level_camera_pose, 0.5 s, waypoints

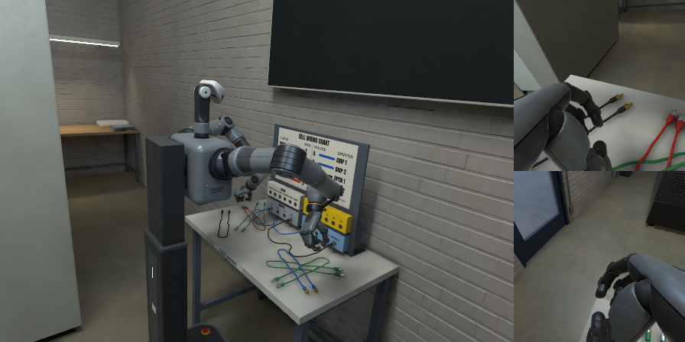R 269 581 1047, 44 86 -27, -77 20 -61, 8, tips 17 29 108, 25 63 109, 6 44 75, -13 40 67. L -38 682 1744, 15 91 39, 98 -10 -14, 8, tips 17 -29 107, 25 -63 109, 6 -44 75, -13 -40 67. Base. Camera 807, 2 27 96, 100 -6 0
R567645512544586473423520439008t500500500i500500500m500500500r500500500 L491670686515591539598490486008t500500500i500500500m500500500r500500500 B500500500

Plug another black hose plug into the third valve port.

R567645512544586473423520439009t500499500m500500499 L468683702501595531600497506009
